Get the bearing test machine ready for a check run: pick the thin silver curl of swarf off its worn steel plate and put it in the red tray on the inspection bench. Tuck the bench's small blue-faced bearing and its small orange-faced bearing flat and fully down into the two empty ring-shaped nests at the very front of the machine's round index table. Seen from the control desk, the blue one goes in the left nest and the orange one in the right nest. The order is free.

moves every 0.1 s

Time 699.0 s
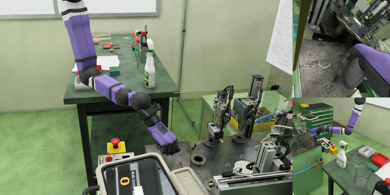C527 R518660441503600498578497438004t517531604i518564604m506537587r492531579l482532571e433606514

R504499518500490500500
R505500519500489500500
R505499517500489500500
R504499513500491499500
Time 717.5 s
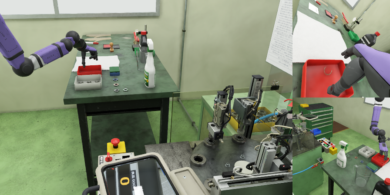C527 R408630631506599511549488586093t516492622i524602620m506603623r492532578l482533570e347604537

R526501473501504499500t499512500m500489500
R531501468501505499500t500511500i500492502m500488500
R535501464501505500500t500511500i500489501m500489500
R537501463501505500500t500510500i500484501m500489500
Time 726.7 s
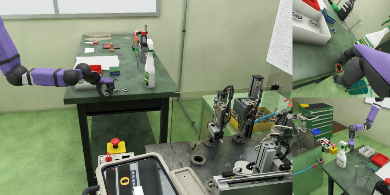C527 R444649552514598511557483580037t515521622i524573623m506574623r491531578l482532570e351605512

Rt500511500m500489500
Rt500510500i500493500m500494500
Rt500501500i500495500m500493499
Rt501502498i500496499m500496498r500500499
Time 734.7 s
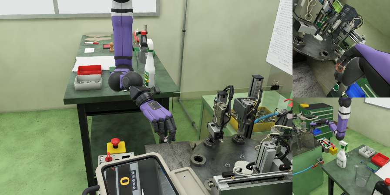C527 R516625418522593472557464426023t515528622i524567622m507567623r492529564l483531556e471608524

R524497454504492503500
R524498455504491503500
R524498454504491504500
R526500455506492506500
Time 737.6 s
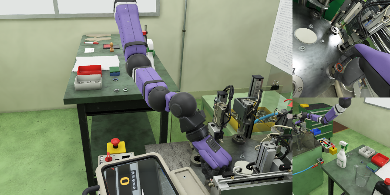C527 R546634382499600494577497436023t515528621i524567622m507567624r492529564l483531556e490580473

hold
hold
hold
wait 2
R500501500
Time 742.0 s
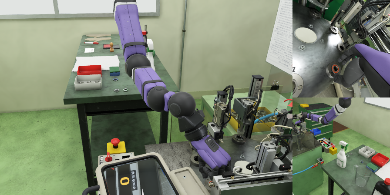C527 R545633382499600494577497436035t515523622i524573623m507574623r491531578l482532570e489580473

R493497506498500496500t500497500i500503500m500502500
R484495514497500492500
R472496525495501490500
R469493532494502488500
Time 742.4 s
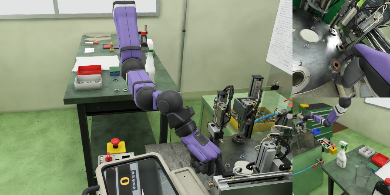C527 R541631385506599490576489436039t515521622i524575623m507575623r491531578l482532570e482588480

R468495542495504489500
R470496547495505491500
R472497550496506493500
R473498550496507495500
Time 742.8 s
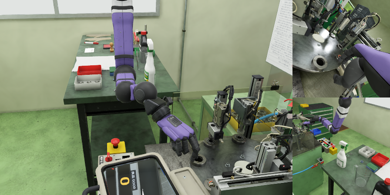C527 R527628405520596480569472433040t515520622i524575623m507575623r491531578l482532570e473602503

R474497549496508496500
R476498551497508496500
R476498551497509497500
R476499550497509497500
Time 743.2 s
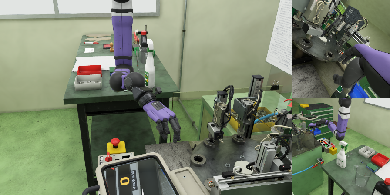C527 R517627426522593472558464427040t515520622i524575623m507575623r491531578l482532570e471608532

R477499548496508497500
R479498543496507498500
R484499534497505498500
R488499523498504499500
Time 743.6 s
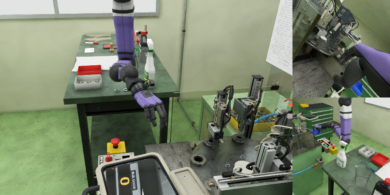C527 R508626445523591465549458423040t515520622i524575623m507575623r491531578l482532570e473606558

R494499511
hold
hold
hold
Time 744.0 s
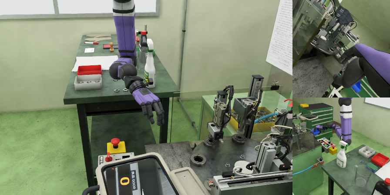C527 R506626447522591464547458423040t515520622i524575623m507575623r491531578l482532570e474605562

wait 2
B500499501
B501498506
B503495513
B505491519
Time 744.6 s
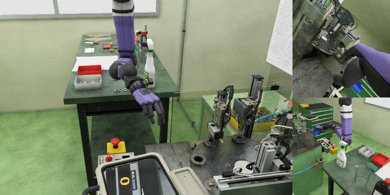C527 R507626448523591464549458424040t515520622i524575623m507575623r491531578l482532570e473605562

B506488526
R499500500 B507485532
B509481539
B510477545
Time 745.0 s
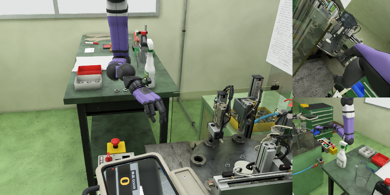C527 R508626451526591466556458428040t515520622i524575623m507575623r491531578l482532570e464605561

B510474550
B511470555
B511465560
B510461565
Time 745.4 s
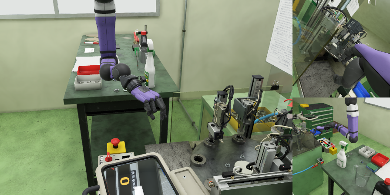C527 R508626457531591471566458438040t515520622i524575623m507575623r491531578l482532570e446605559

B509457570
B508453574
B506449577
B503446579
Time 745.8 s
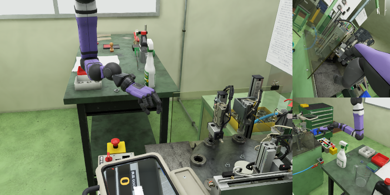C527 R503626468536591478578458454040t515520622i524575623m507575623r491531578l482532570e421605555

B500443582
B496441584
B492440585
B489440586
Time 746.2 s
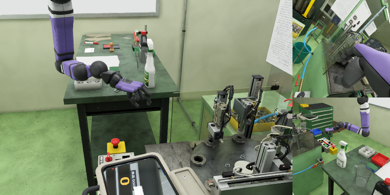C527 R492626485540591488587458475040t515520622i524575623m507575623r491531578l482532570e391605548

B485440587
B481441587
B477443586
B474447584
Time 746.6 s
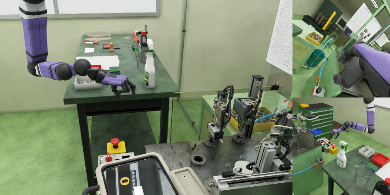C527 R474626504542591498591458498040t515520622i524575623m507575623r491531578l482532570e360605540

B472450582
B471454580
B469458578
B469463575
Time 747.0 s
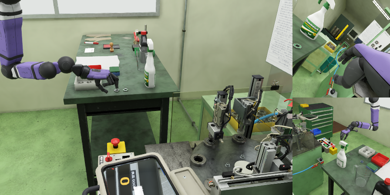C527 R452626524541591509589458519040t515520622i524575623m507575623r491531578l482532570e333605531

B469467571
B470472567
B472476562
B474479557
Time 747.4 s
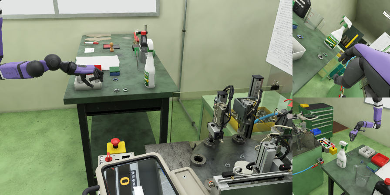C527 R431626541539591517583458537040t515520622i524575623m507575623r491531578l482532570e313605524

B476483552
B479486546
B482489540
B484492535
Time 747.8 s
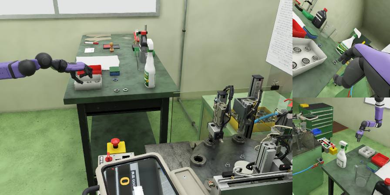C527 R416626551536591522577458548040t515520622i524575623m507575623r491531578l482532570e302605518

B487494529
B490495522
B493496514
B496498508
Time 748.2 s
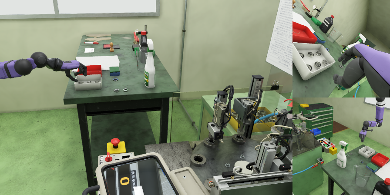C527 R408626557534591525573458553040t515520622i524575623m507575623r491531578l482532570e296605516

hold
hold
hold
hold
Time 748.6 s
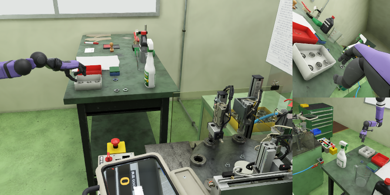C527 R408626557534591525573458554040t515520622i524575623m507575623r491531578l482532570e296605516

hold
R507501508499499501500
R515502517498498502500
R525502527498497503500
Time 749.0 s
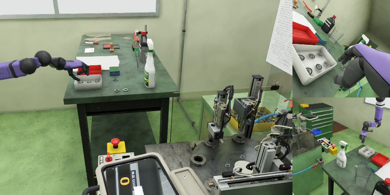C527 R412627562532592524573460556040t515520622i524575623m507575623r491531578l482532570e301606514

R529504533497496504500
R533504538496495504500
R534504540496495505500
R535504540496495505500
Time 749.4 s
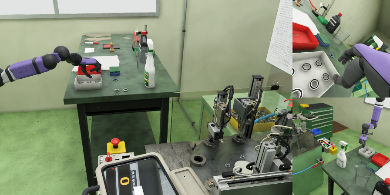C527 R426629578524595521571469563040t515520622i524575623m507575623r491531578l482532570e322609515

R535504540496496505500
R534505540496496505500
R534507540495495505500
R535509539493495505500
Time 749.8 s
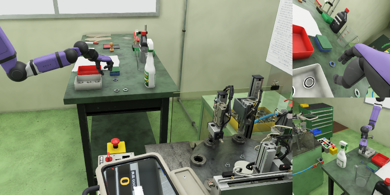C527 R441632595515598515569479570040t515520622i524575623m507575623r491531578l482532570e346605524

R533511537492496506500
R525515529491497508500
R515518517490498509500
R506517508491499507500
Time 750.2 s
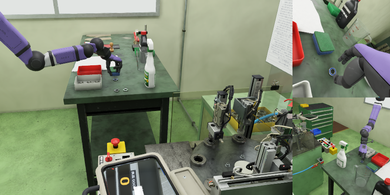C527 R449639605502600502567497574040t515520622i524576623m507576623r491531578l482532570e364596535

R502513502493500505500
R500507500
hold
hold
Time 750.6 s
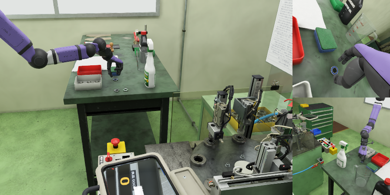C527 R450641605499600497567503574040t515520622i524576623m507576623r491531578l482532570e366594538

R500509500
R501517500
R501519500499500500500
R501514500
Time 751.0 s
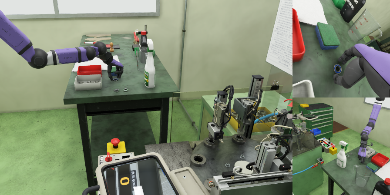C527 R450647605499600496567503574040t515520622i524576623m507576623r491531578l482532570e366594538

R500508500
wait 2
R499502500
R499503500
R499505500m499501501
R499506499
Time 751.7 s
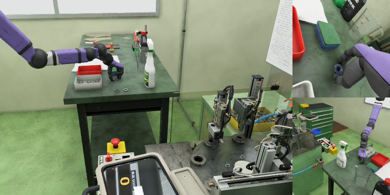C527 R450648605500600497567502574039t515520622i524574623m507574622r491531578l482532570e366594539

R499500499
Rm499503501
Rm500503501
R500501500500500500500
hold
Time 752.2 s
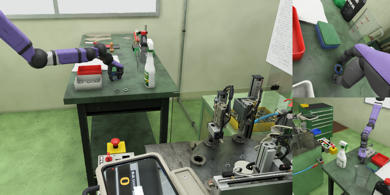C527 R450648605500600497567502574040t515520622i524575623m506575623r491531578l482532570e366594539

hold
R499501499t500506500i500494500m500496500
Rt500510500i500490500m500495500
Ri500492500
Rt500503500i500495500m500495500
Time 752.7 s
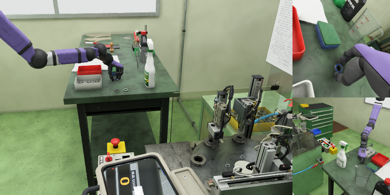C527 R450648605500600497567502574027t515528622i524568623m506571623r491531578l482532570e365594538

Rt500498500i499500500m500495500
Rm500495500
Rt501504499i499498499m500500499r500500499
Ri500497499m500500499r500499496l501499498
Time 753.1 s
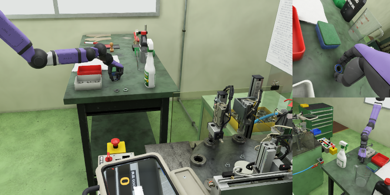C527 R450648605500600497567502574026t515527621i523567623m506568623r491531578l482532570e366594538

Rl501499496
R500501500i500497500m500499500r500499496
Rr500499496l501500497
Rr500499496
Rr500499496l501500498
hold
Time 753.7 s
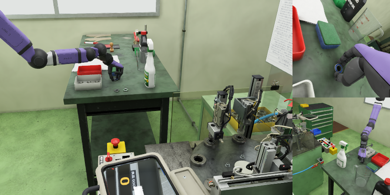C527 R450648605500600497567503574025t515527621i524566623m506568622r492529572l483531563e366594538

hold
R500501497
R500501491
R500501483
R501501475500499500500
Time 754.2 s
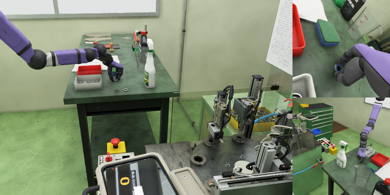C527 R450648602500600497567502574025t515527621i524567623m506568622r492529572l483531563e365595536

R501501470
R501501467500499500500
R499501466500499500500
R498500466499498501500
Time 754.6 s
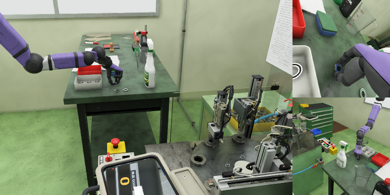C527 R450648589500600497566502575025t515527621i524567623m506568622r492529572l483531563e363597529

R496500467499498501500
R493500468500498500500
R488501469500497500500
R486501471500497500500
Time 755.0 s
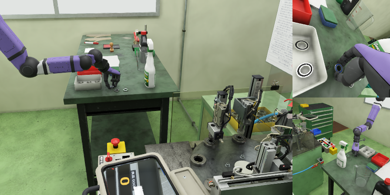C527 R447648575500600497563502578024t515528621i524567623m506568622r492529572l483531563e360600523

R487501471500497501500
R491501470500497501500
R496501468
R499501469500498500500
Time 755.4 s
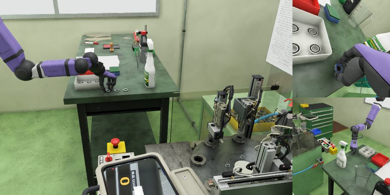C527 R443648562500600497560502580024t515528621i524567623m506568622r492529572l483531563e358601517

R501500473500498500500
R502500479499498501500
R501500487
hold
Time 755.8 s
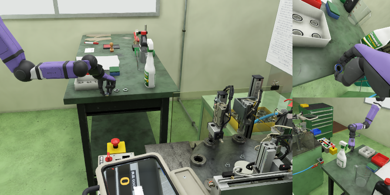C527 R443648553500600497558503581024t515528621i524567623m506568622r492529572l483531563e360600513

R500501499500500500500
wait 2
R500500500t500502500
Rt500501500i500499500r500500499
Rt500499500i500501500m500501500r500500501
Rt500497500i500503500m500503500r499500500
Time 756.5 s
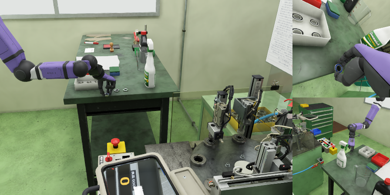C527 R443648553500600497558503581026t515527622i524567623m506568622r492529572l483531563e360600513

Rt500496500i500504500m500505500r500500499
Rt500496500i500505500r500500499
hold
Ri500504500
hold
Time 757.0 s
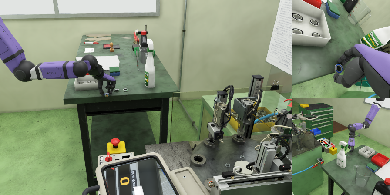C527 R443648553500600497558503581035t515523622i524573623m506573622r492529572l483531563e360600513

hold
R500500500502500498500
R500501499505499495500
R499502498508499492500i500501500r500501502l500500502
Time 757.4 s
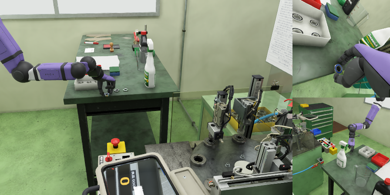C527 R443648553505600501557496582036t515523622i524574623m506573622r492529572l483531563e358601513

R499503497510500490500t500499500m500501500r500501503l500500504
R500503498509500492500l500500504
R500502499505500495500r500501503l500500504
Rr499501503
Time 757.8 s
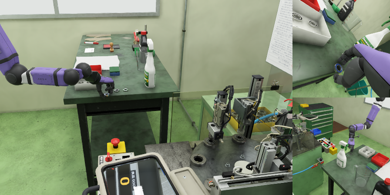C527 R444649553515598511556482581037t514522622i524575623m506574622r492531576l483531568e351604512

R500501500500500500500
Rl500501502
R500500500
hold
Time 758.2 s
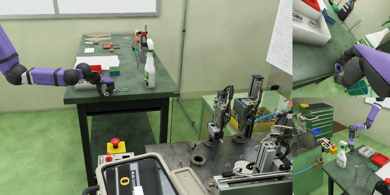C527 R444649553514598511556483581037t514522622i524575623m506574622r491531578l482531569e351604512

Rl500501501
Rl500501501
hold
R500501500
hold
Rl500500501
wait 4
R500501500
hold
hold
R500500500t501503500i500496500m500497500
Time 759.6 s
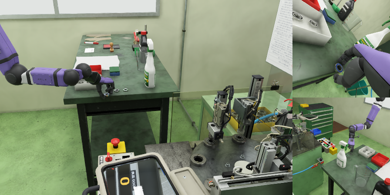C527 R444649553514598511556483581037t514522622i524574623m506574622r491532579l482532570e351604512

Rt501511501i500488500m500489501
Rt501503500i500498500m500499500r500500498
Rt501509498i499495499m500496499r501499496l501500497
Rt501511497i499495499m500495498l502499496
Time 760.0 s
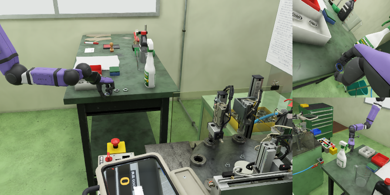C527 R444649553514598511556482581027t515527622i524570624m506570623r491532578l482532569e351604512

Rt501510497i499494498r500499496
Rt501509498i499493499m500495499r500499496l501499496
Rt501510498m500495499r500499496l501499496
Rr500499496
